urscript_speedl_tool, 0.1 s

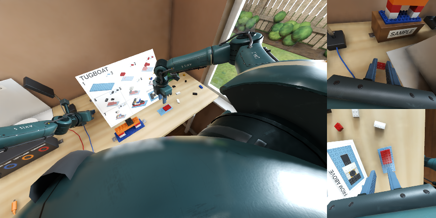R -7 488 431, 1 100 0, 60 0 -80, 30. L -427 521 364, -8 64 76, 99 -1 12, 23. Base. Head -37 53. Camera 1349, 0 80 60, 100 0 0

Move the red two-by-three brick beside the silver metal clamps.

speedl(in_tool([0.000, 0.000, 0.000, 0.00, 0.00, 0.00]), a=5) # right
rq_move(186) # right
speedl(in_tool([0.006, 0.001, -0.009, 0.00, 0.00, 0.00]), a=5) # left
rq_move(254) # left
set_base([0.000, 0.000, 0.00])
set_head([0.00, 0.00])
